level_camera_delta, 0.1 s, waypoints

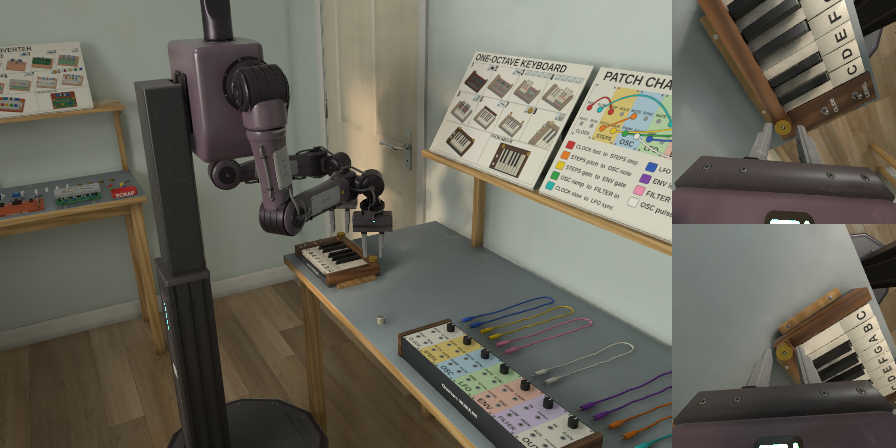R 78 729 1611, 0 100 0, -100 0 8, 33. L -15 728 1805, 0 100 0, -99 0 14, 34. Base. Camera 804, -1 37 93, 100 4 0

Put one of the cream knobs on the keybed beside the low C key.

R520480450500479500505 L440490510501478500504 B500500500
